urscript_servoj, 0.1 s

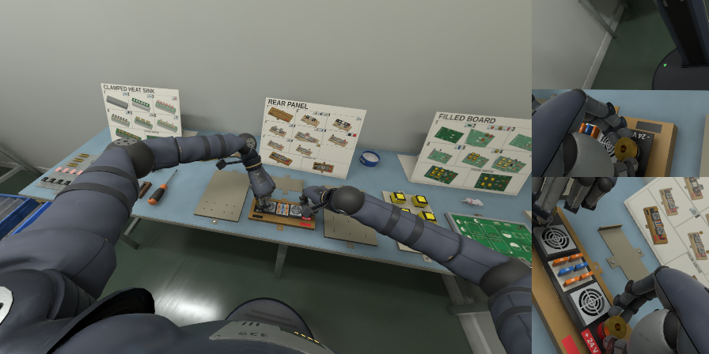R joints 50 40 -73 114 35 -64 43, 486 -69 862, 0 0 -100, 85 52 0, 19, tips 14 29 124, 24 62 125, 6 63 126, -10 43 56, -22 42 51. L joints 77 30 -98 76 121 -77 -100, 483 110 862, -1 -1 -100, 74 68 -1, 19, tips 16 -30 124, 23 -64 125, 7 -64 125, -10 -43 56, -22 -42 51. Torso joints 718. Base. Camera 126 16 1427, 64 13 -76, 19 -98 0
servoj([0.8779, 0.6898, -1.2780, 1.9906, 0.6034, -1.1206, 0.7508]) # right
rq_move(206) # right
set_thumb([0.014, 0.029, 0.124]) # right
set_index([0.024, 0.062, 0.125]) # right
set_middle([0.006, 0.063, 0.126]) # right
set_ring([-0.010, 0.043, 0.056]) # right
set_little([-0.022, 0.042, 0.051]) # right
servoj([1.3384, 0.5314, -1.7080, 1.3255, 2.1081, -1.3365, -1.7518]) # left
rq_move(204) # left
set_thumb([0.016, -0.030, 0.124]) # left
set_index([0.023, -0.064, 0.125]) # left
set_middle([0.007, -0.064, 0.125]) # left
set_ring([-0.010, -0.043, 0.056]) # left
set_little([-0.022, -0.042, 0.051]) # left
set_torso([0.718])
set_base([0.000, 0.000, 0.0000])

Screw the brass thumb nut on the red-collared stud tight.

servoj([0.7961, 0.5608, -1.2254, 2.0139, 0.3436, -1.4819, 1.1819]) # right
rq_move(244) # right
set_thumb([0.017, 0.043, 0.120]) # right
set_index([0.022, 0.056, 0.123]) # right
set_middle([0.006, 0.054, 0.122]) # right
set_ring([-0.010, 0.044, 0.055]) # right
set_little([-0.021, 0.041, 0.052]) # right
servoj([1.3561, 0.3955, -1.7260, 1.2052, 2.0438, -1.5836, -2.0951]) # left
rq_move(244) # left
set_thumb([0.015, -0.044, 0.120]) # left
set_index([0.022, -0.056, 0.123]) # left
set_middle([0.006, -0.057, 0.122]) # left
set_ring([-0.011, -0.042, 0.056]) # left
set_little([-0.021, -0.042, 0.051]) # left
set_base([0.000, 0.000, -0.0001])
